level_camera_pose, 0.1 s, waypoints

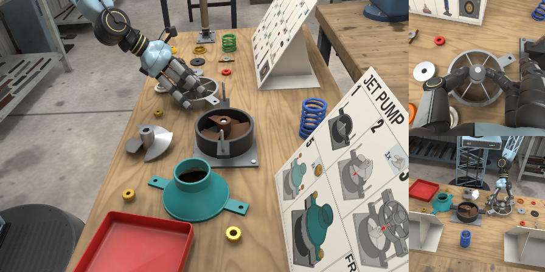R -80 478 881, 72 70 7, 9 0 -100, 28, tips 0 -26 174, 30 98 175, 0 26 177, -30 108 170. Base. Camera 536, -6 62 78, 100 9 0
R480619470572570507509500400028t500500500i500500500m500500500r500500500 B500500500

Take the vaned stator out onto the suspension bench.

R480620470572569507510500400014t500529487m500454476r500500499
